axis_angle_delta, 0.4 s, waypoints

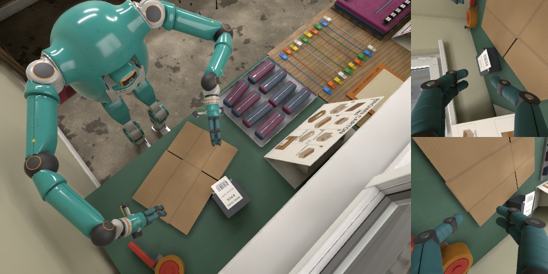R 668 -256 117, 11 52 -85, 15 83 53, 60, tips 0 -39 145, 12 38 146, -12 38 146. L 610 106 174, 75 -53 -40, -27 30 -91, 40, tips 0 29 145, 12 -28 147, -12 -28 147. Base. Camera 864 -148 1096, -30 23 -93, 66 75 -2

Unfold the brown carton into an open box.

right position: 0.0 0.0 0.0; gripper: 6.0; thumb: 0.0 0.0 0.0; index: 0.0 0.1 0.0; middle: 0.0 0.1 0.0
left position: -2.0 0.7 -1.2; rotation: -0.47 0.77 0.43 39.4; thumb: 0.0 0.0 0.1; index: 0.0 0.0 0.0; middle: 0.0 0.0 0.0
base: 0.0 0.0 0.0
